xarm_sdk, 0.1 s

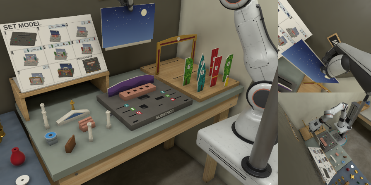R 728 194 1249, 15 -36 -92, 99 11 12, 0, tips 22 55 176, 33 76 177, 9 76 177, -14 61 79, -31 60 72. Base. Camera -344 761 1436, 76 -44 -48, -50 -86 1
arm.set_servo_cartesian([727.8, 194.0, 1248.9, 172.4, 22.1, 93.4])
arm.set_gripper_position(0)
arm.move_thumb(21.7, 54.5, 175.9)
arm.move_index(33.3, 75.7, 177.5)
arm.move_middle(8.9, 75.7, 177.4)
arm.move_ring(-14.1, 61.0, 79.0)
arm.move_little(-31.1, 59.9, 71.7)
base.move(0.0, 0.0, 0.0)

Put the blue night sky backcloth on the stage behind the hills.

arm.set_servo_cartesian([701.4, 220.2, 1206.5, 173.1, 21.9, 93.6])
arm.move_thumb(22.7, 68.5, 171.1)
arm.move_index(31.7, 68.7, 174.8)
arm.move_middle(8.5, 68.4, 174.5)
arm.move_ring(-14.5, 60.7, 79.0)
arm.move_little(-30.4, 59.4, 72.3)
base.move(0.1, -0.1, 0.0)
